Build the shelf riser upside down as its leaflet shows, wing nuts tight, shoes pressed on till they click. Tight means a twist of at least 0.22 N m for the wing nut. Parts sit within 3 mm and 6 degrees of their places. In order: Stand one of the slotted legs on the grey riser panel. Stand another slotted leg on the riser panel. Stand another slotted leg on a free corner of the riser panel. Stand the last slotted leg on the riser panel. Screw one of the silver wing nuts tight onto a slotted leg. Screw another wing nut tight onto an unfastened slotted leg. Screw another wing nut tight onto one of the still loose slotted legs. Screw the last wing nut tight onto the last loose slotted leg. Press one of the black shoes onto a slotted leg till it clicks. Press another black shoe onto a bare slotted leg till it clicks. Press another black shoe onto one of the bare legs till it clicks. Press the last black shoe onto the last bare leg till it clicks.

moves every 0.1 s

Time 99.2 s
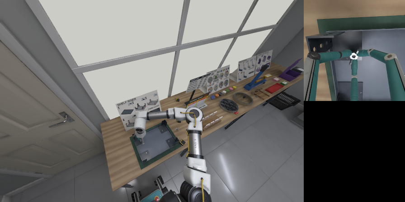C549 R474733333495600502599506491012t500487699i509506699m489507699e564637333

hold
R500501499i488493495
hold
hold
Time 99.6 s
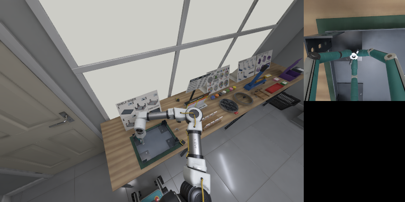C549 R475734333495600502599506491012t500487699i509506699m489507699e564637333

hold
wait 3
R500501500
R500503500500501500500
R500503499500506500500
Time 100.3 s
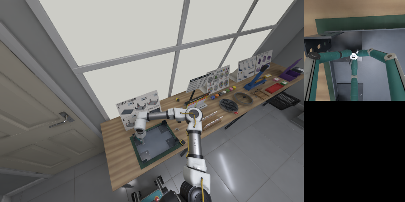C549 R475735333495600502599506490012t500486699i509506699m488506699e564638333

R500501499500512500500
R500500499500516500500
R500500499499518500500i489495496m514491494e499496499
R500500499499518500500
